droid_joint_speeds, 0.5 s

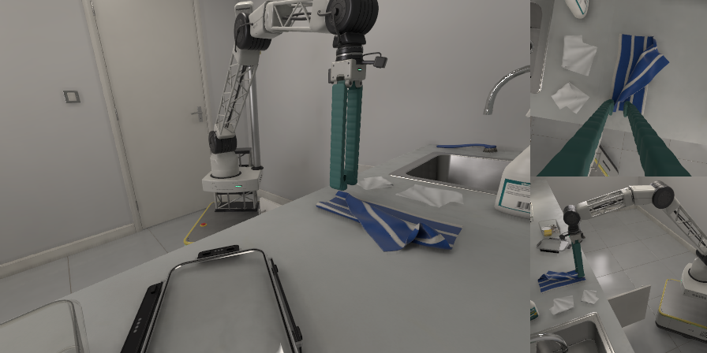R joints -34 42 63 0 75 -14, 899 569 866, 0 1 -100, 74 -67 -1, 32. Torso joints 240. Camera 1571 406 1086, -95 -9 -30, -8 100 -5

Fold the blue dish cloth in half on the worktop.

[0.10, 0.20, -0.47, 0.07, 0.10, -0.18, 0.74, 0.000]
